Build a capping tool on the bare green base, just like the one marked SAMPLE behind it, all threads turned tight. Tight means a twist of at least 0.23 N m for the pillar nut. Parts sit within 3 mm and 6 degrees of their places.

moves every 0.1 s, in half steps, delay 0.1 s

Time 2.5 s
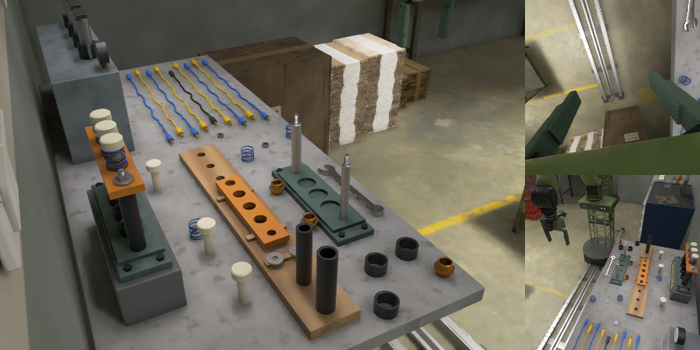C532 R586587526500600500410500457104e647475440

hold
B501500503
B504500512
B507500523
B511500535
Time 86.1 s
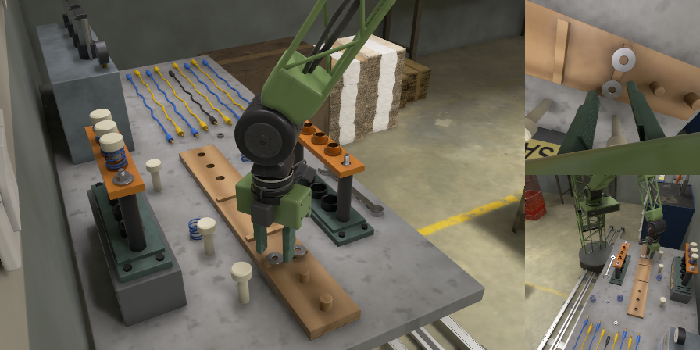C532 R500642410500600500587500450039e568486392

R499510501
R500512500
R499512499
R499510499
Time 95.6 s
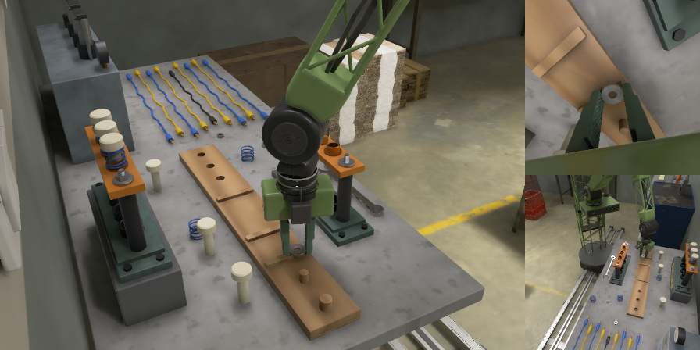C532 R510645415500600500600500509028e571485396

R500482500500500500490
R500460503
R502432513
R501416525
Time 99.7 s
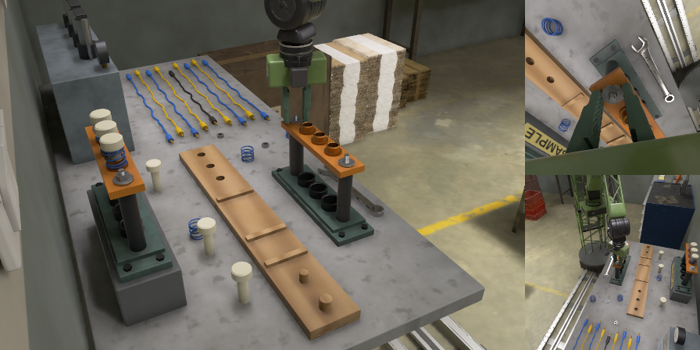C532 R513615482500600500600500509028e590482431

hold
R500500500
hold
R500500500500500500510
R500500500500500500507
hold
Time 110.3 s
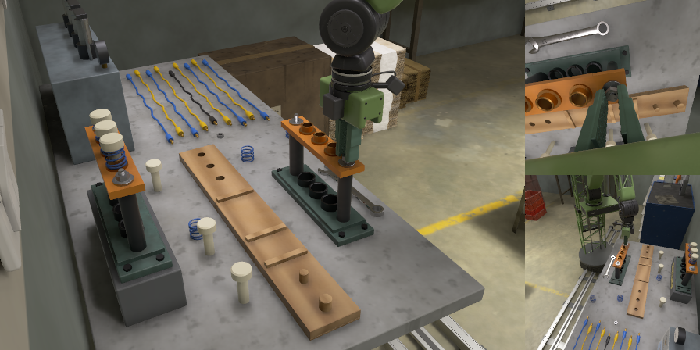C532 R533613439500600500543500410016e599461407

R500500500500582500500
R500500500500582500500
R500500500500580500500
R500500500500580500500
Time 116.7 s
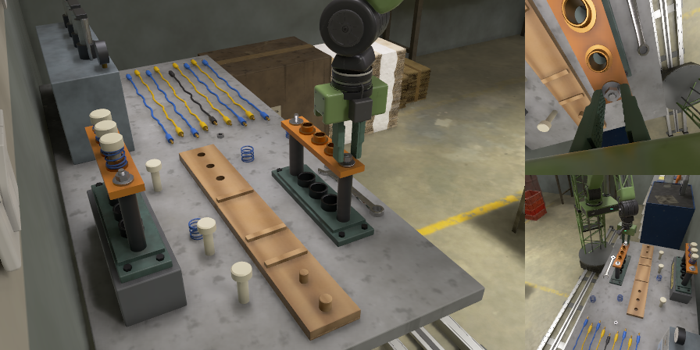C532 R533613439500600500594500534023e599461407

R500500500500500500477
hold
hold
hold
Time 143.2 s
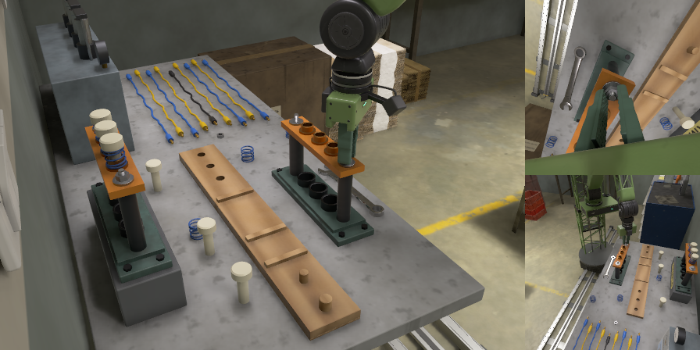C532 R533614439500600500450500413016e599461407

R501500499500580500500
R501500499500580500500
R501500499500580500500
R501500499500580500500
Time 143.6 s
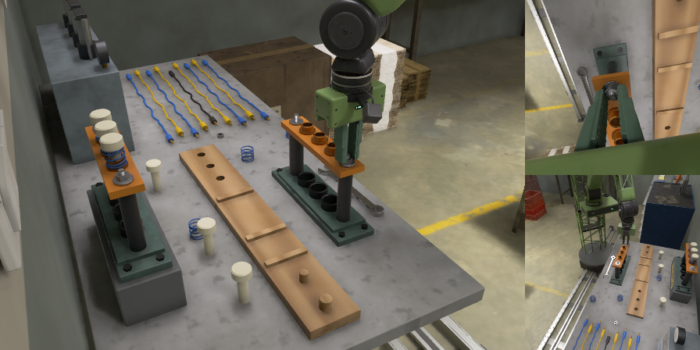C532 R533614439500600500410500456016e599461407

R501500499500580500500
R501500499500580500500
R501500499500580500500
R501500499500582500500
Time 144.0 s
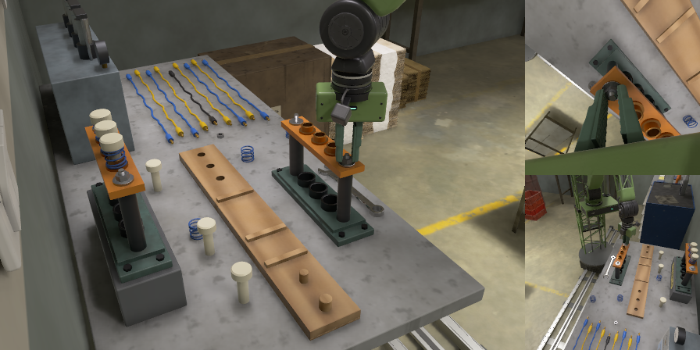C532 R533614439500600500401500514016e599461407

R501500499499582501500
R500500500499582501500
R500500500499582499500
R500500500499582499500
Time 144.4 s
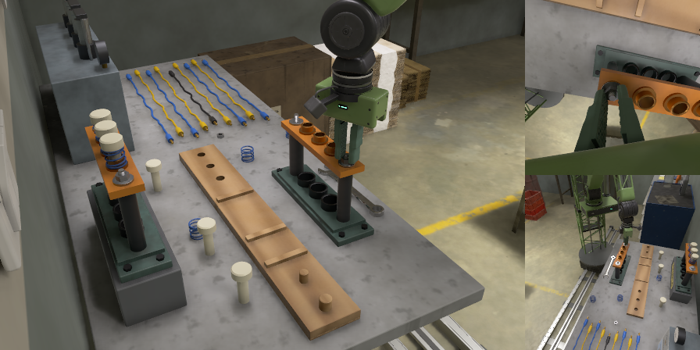C532 R533614439500600500427500568016e599461407

R500500500500572500500
R500500500500544500500
hold
hold
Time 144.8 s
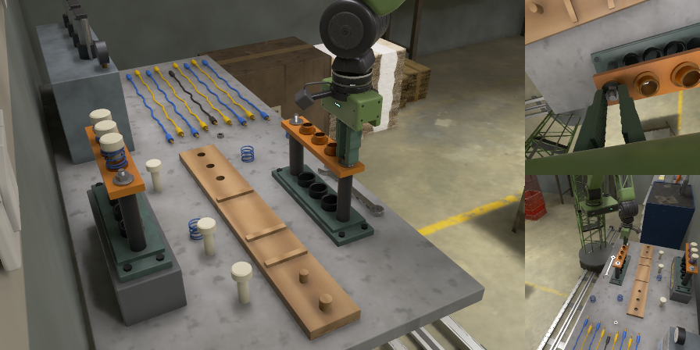C532 R533614439500600500459500591017e599461407

R500500500500502500510
R500500500500502500507
hold
hold
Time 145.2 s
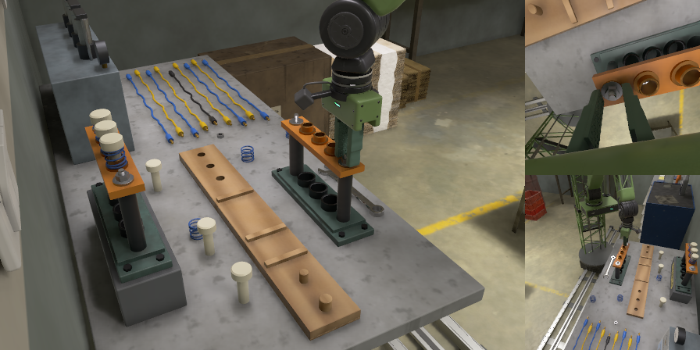C532 R533614439500600500460500592025e599461407

hold
R500486500
R500468500
R501456499
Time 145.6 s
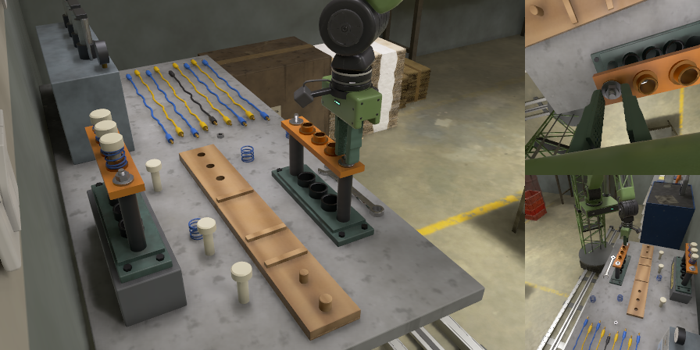C532 R533612439500600500460500592024e599461407

R500454500500500500503
R500468500
R500486500
hold
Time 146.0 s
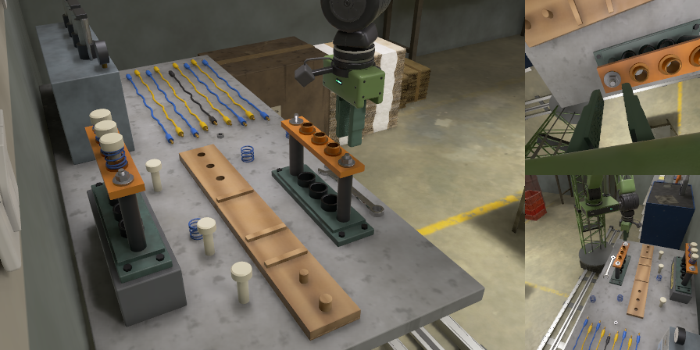C532 R533604439500600500460500592027e604457404

hold
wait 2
B501499500
B506494500
B514486500
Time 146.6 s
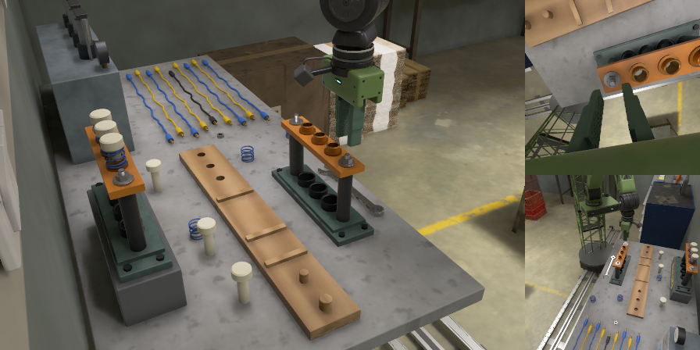C532 R533604439500600500460500592027e604456405

B524476499
B532468499
B538463499
B543459500
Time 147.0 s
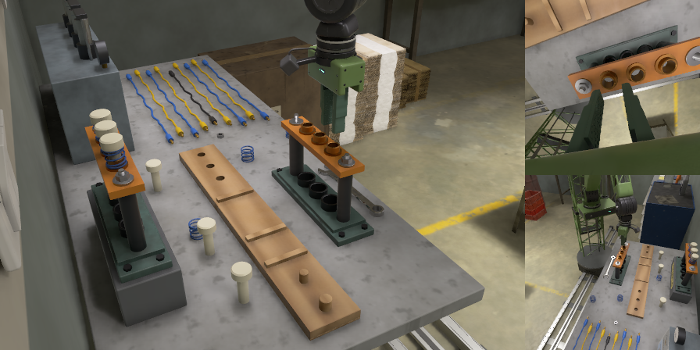C532 R527604454500600500460500592027e599456416

B545456500
B546455499
B544457499
B540460499
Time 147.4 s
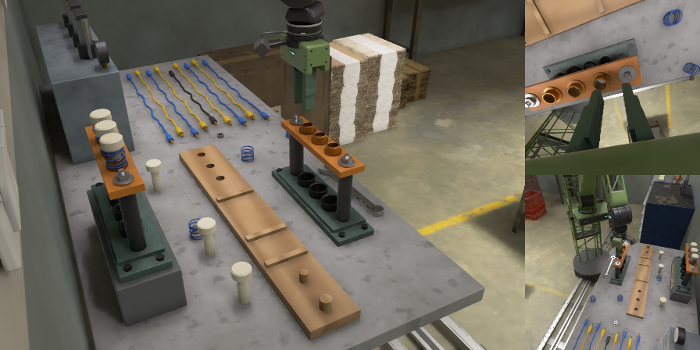C532 R517604476500600500461500592027e587456441

B535466499
B529473499
B520480500
B511488500
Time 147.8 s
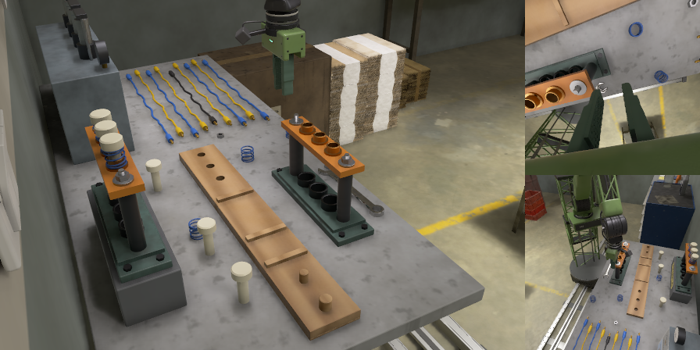C532 R507605496500600500461500592027e578457461

hold
hold
hold
hold
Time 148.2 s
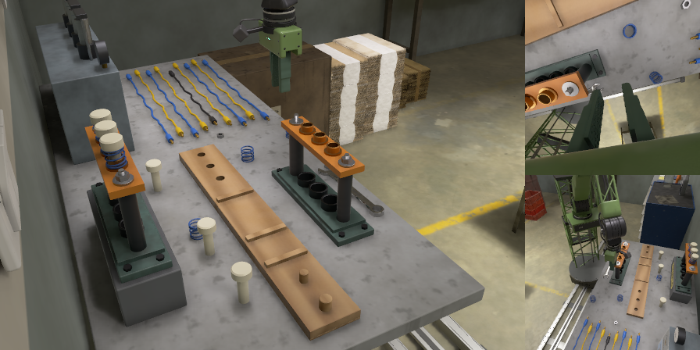C532 R506604500500600500461500592027e577457465

hold
hold
R493492507500498500500
R484488515500496500500
R469500531500492500500
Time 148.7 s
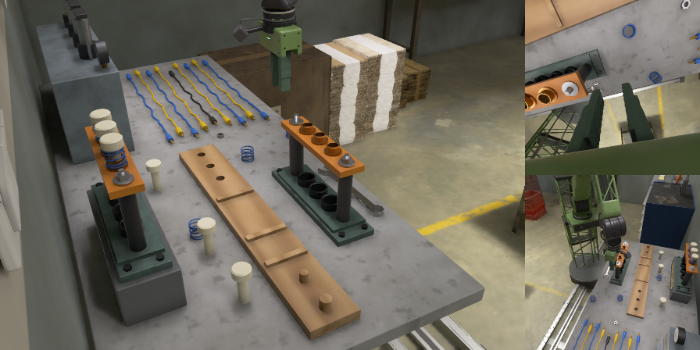C532 R506604500500600500460500592027e577457465

R454520545500490500500
R443542556500486500500
R439550561500484500500
R439556561500484500500
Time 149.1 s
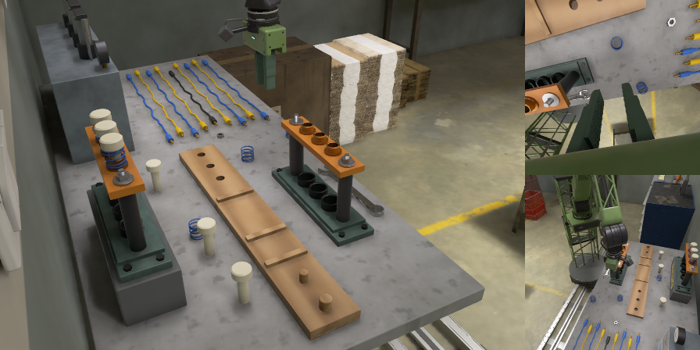C532 R497607509500600500453501588027e570464471

R440558559501486501500
R439560558501486501500
R439560558501484501500
R443564556501484501500
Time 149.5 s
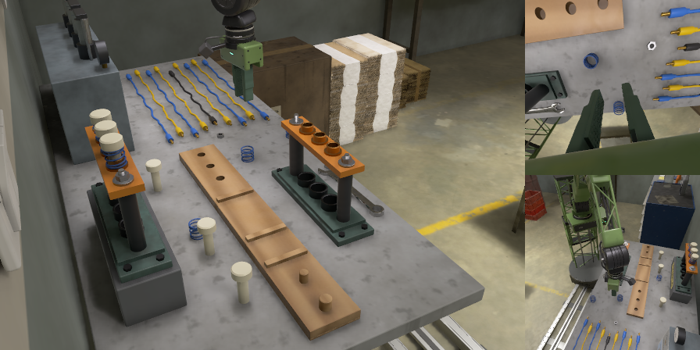C532 R483619522501600500444501583027e558479480

R447566555500486503500
R451572547500486503500
R458574540501486501500
R470566527501488501500
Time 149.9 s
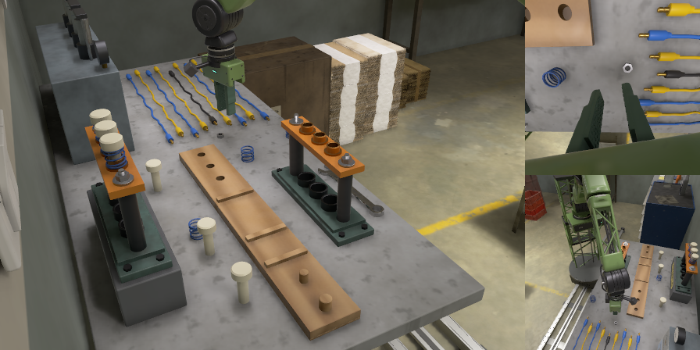C532 R472634533500600499435501576027e548497489

R482556516500492500500
R493542507500494500500
R499528501
R500514500
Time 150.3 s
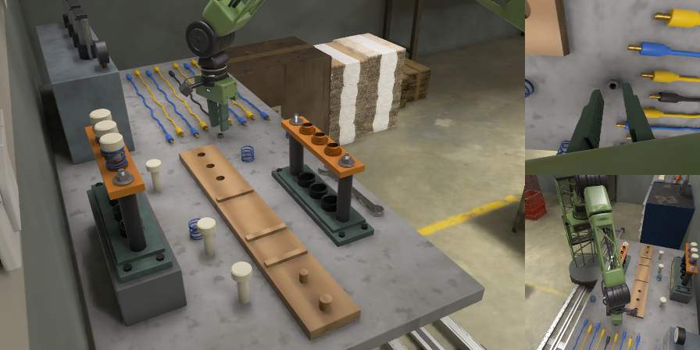C532 R467646537501600499429501571027e543508493

hold
hold
hold
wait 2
R500504500
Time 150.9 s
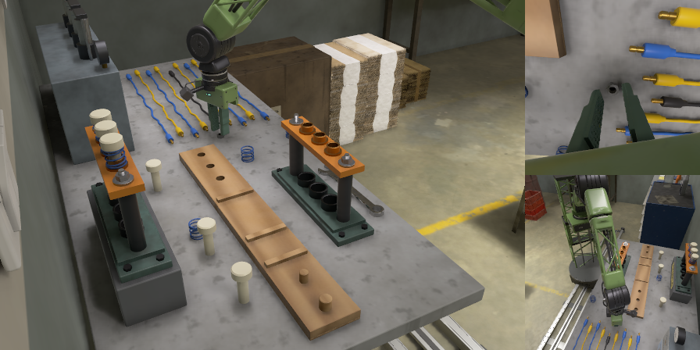C532 R467648537500600500429501571027e542509493

R500510500
R500512500
R500512500
R501512499
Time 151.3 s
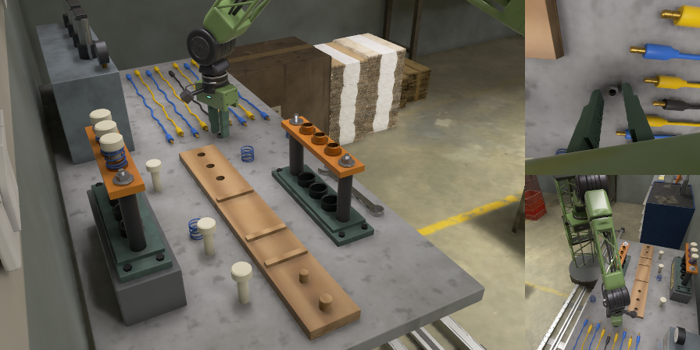C532 R467650537500600500429501571027e542510494

R499510499
R499506499
hold
R500500500500498500481
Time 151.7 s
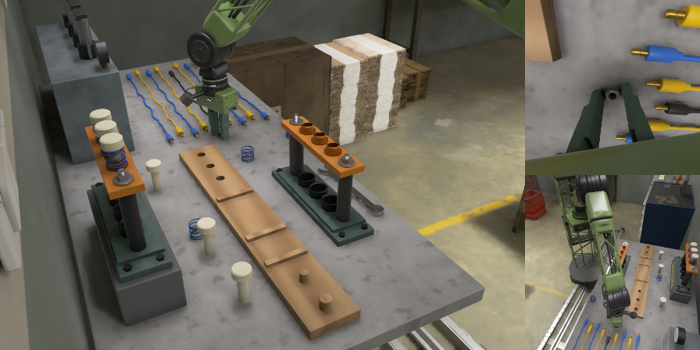C532 R467652537500600500429501571027e541511494

R500500500
hold
hold
hold
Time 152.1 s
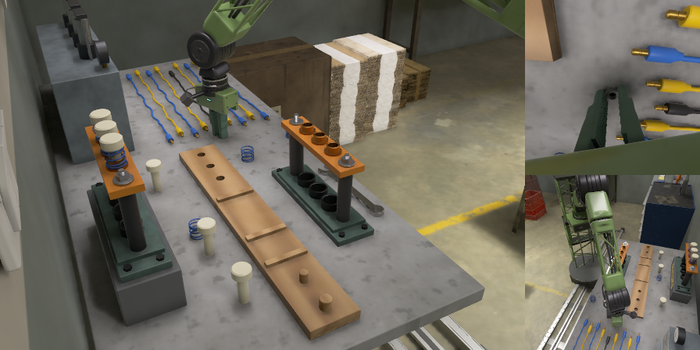C532 R467652537500600500429500570016e541511494

hold
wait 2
R501482499500498500500
R504460496500494500500
R515434484500484500500
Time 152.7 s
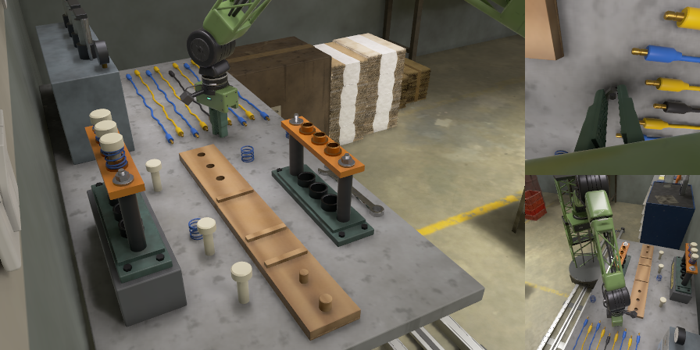C532 R467649537500600500428500569016e541510494

R527422468500472500500
R540420450500466500500
R550428437500464500500
R555438431500464500500
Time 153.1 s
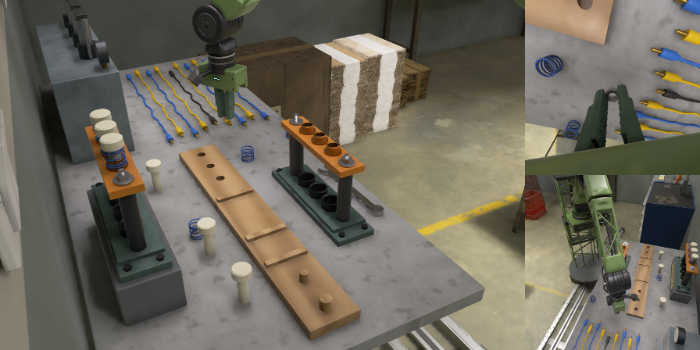C532 R473635531500600500417500556016e548496488

R559442429499464499500
R561444428499464499500
R560446425499464499500
R560448425500464497500
